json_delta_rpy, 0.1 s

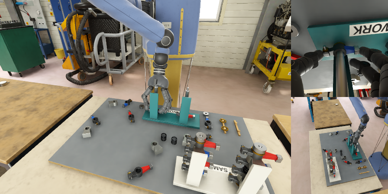R 679 -161 63, 40 -11 -91, 42 91 7, 68, tips 0 -47 176, 15 52 178, -15 35 177. Base. Camera 1342 -215 525, -86 0 -51, 1 100 -1

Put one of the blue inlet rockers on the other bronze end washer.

{"arm": {"grip": 0.46, "thumb": {"thumb_x": 0.0, "thumb_y": -1.1, "thumb_z": 0.0}, "index": {"index_x": 0.0, "index_y": 2.1, "index_z": 0.0}, "middle": {"middle_x": 0.0, "middle_y": 1.3, "middle_z": 0.3}}}
